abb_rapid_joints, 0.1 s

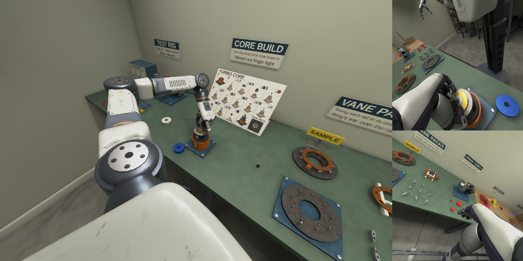R joints -43 72 88 114 90 -98 7, 343 -523 1175, 0 0 -100, 100 0 0, 96, tips 15 -12 123, 21 106 124, 4 106 125, -13 107 122, -28 104 102. L joints 85 86 -91 92 127 -92 -84, 373 452 980, -20 1 -98, 3 100 1, 22, tips 16 -21 107, 17 -72 108, 7 -44 73, -9 -40 64, -21 -38 58. Torso joints 705. Base. Head 57 43. Camera 95 69 1422, 40 61 -69, 84 -54 0
T_ROB_R: MoveAbsJ [-42.7,72.2,87.9,114.4,90.3,-98.3,6.7], vmax, fine, tool0;
T_ROB_R: g_MoveTo 96.0;
T_ROB_R: Set_thumb [14.9,-12.0,123.1];
T_ROB_R: Set_index [21.1,105.6,124.2];
T_ROB_R: Set_middle [3.9,106.3,125.3];
T_ROB_R: Set_ring [-12.6,106.7,121.6];
T_ROB_R: Set_little [-28.1,104.4,102.2];
T_ROB_L: MoveAbsJ [85.4,86.5,-91.2,91.7,126.9,-92.4,-83.9], vmax, fine, tool0;
T_ROB_L: g_MoveTo 21.8;
T_ROB_L: Set_thumb [16.3,-21.1,106.7];
T_ROB_L: Set_index [16.7,-72.3,107.7];
T_ROB_L: Set_middle [6.7,-43.6,73.0];
T_ROB_L: Set_ring [-9.4,-39.9,63.7];
T_ROB_L: Set_little [-21.4,-38.4,57.7];
Set_torso [705.2];
Set_base [0.0,0.0,0.0];
Set_head [57.0,43.3];

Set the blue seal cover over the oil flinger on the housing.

T_ROB_L: MoveAbsJ [85.6,86.6,-90.9,91.8,126.9,-92.9,-83.6], vmax, fine, tool0;
T_ROB_L: g_MoveTo 21.4;
T_ROB_L: Set_thumb [16.2,-21.6,106.7];
T_ROB_L: Set_index [16.7,-71.5,107.9];
T_ROB_L: Set_middle [5.7,-43.5,73.8];
T_ROB_L: Set_ring [-9.5,-40.0,64.9];
T_ROB_L: Set_little [-21.3,-39.2,58.6];
Set_base [0.0,-0.1,0.0];
Set_head [56.9,43.3];
